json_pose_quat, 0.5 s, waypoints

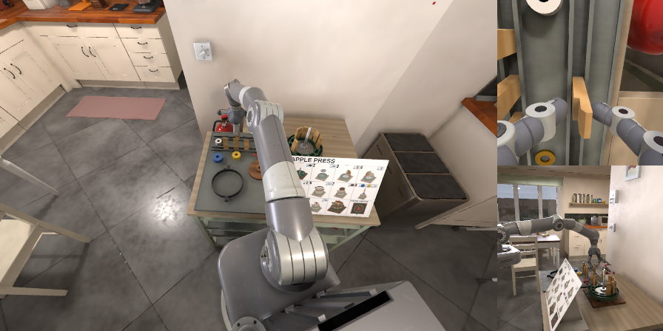R 825 -94 91, 6 -3 -100, 92 -39 7, 22, tips 0 -25 176, 30 121 160, 0 21 177, -30 125 157. Base. Camera 9 131 908, 55 -20 -81, -34 -94 0
{"arm": {"position": [0.825, -0.094, 0.091], "rotation": [0.027, 0.835, 0.550, 0.018], "gripper": 0.022, "thumb": [0.000, -0.025, 0.176], "index": [0.030, 0.121, 0.160], "middle": [0.000, 0.021, 0.177], "ring": [-0.030, 0.125, 0.157]}, "base": [0.000, 0.000, 0.000]}

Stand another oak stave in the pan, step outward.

{"arm": {"position": [0.826, -0.094, 0.076], "rotation": [0.028, 0.835, 0.549, 0.020], "thumb": [0.000, -0.022, 0.176], "index": [0.030, 0.125, 0.157], "middle": [0.000, 0.020, 0.178], "ring": [-0.030, 0.126, 0.156]}}
